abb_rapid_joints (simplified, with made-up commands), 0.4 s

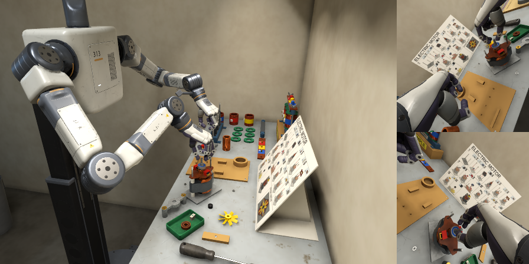R joints 37 17 -65 113 11 -90 55, 463 22 163, 0 -1 -100, 97 25 0, 14, tips 15 34 124, 23 63 125, 7 62 125, -10 40 66, -21 39 59. L joints 6 60 -22 126 48 -60 14, 438 250 179, 0 0 -100, -87 50 0, 10, tips 17 -29 106, 17 -65 108, 6 -44 74, -10 -40 66, -22 -39 60. Torso joints 905. Base. Camera 668 -846 644, -22 89 -39, 97 24 -1
T_ROB_R: MoveAbsJ [36.8,17.5,-64.8,112.9,11.5,-89.5,54.9], v10, fine, tool0;
T_ROB_R: g_MoveTo 13.7;
T_ROB_R: Set_thumb [15.4,33.5,123.7];
T_ROB_R: Set_index [23.4,62.5,124.7];
T_ROB_R: Set_middle [6.7,61.9,124.7];
T_ROB_R: Set_ring [-9.7,40.1,65.9];
T_ROB_R: Set_little [-21.0,38.7,59.5];
T_ROB_L: MoveAbsJ [5.5,59.8,-22.1,126.3,48.5,-60.0,14.0], v10, fine, tool0;
T_ROB_L: g_MoveTo 10.0;
T_ROB_L: Set_thumb [17.4,-29.3,106.3];
T_ROB_L: Set_index [17.5,-64.8,107.7];
T_ROB_L: Set_middle [6.2,-43.6,73.9];
T_ROB_L: Set_ring [-10.2,-40.1,65.9];
T_ROB_L: Set_little [-21.7,-39.1,59.5];
Set_torso [904.8];
Set_base [0.0,0.0,0.0];

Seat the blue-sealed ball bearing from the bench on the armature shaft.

T_ROB_R: MoveAbsJ [35.3,17.9,-65.6,111.2,9.9,-86.7,55.1], v50, fine, tool0;
T_ROB_R: g_MoveTo 5.9;
T_ROB_R: Set_thumb [15.9,40.3,121.7];
T_ROB_R: Set_index [22.9,59.7,124.2];
T_ROB_R: Set_middle [5.9,57.9,124.0];
T_ROB_R: Set_ring [-9.7,40.2,63.8];
T_ROB_R: Set_little [-21.4,39.2,57.7];
T_ROB_L: MoveAbsJ [5.6,59.7,-22.2,126.1,48.5,-60.0,13.9], v10, fine, tool0;
T_ROB_L: g_MoveTo 10.6;
T_ROB_L: Set_thumb [17.2,-29.8,106.4];
T_ROB_L: Set_index [17.1,-64.8,107.7];
T_ROB_L: Set_middle [6.1,-43.9,73.9];
T_ROB_L: Set_little [-21.7,-39.6,59.3];
